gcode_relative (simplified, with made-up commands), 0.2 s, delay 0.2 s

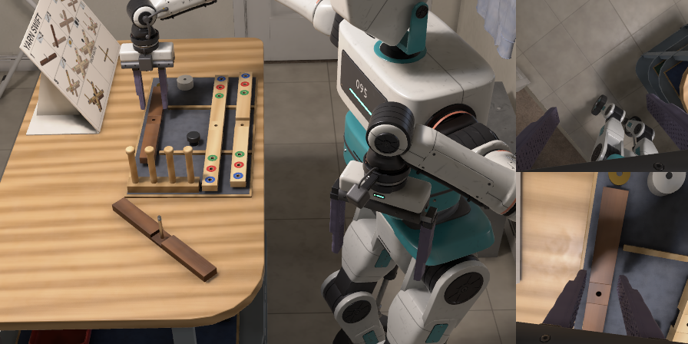R 463 -531 60, 1 4 -100, -94 35 1, 45. L 309 390 321, 0 0 -100, 67 -74 0, 128. Base. Camera 789 1193 1287, -25 -72 -65, -94 35 -3

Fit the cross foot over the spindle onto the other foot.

G4 P0
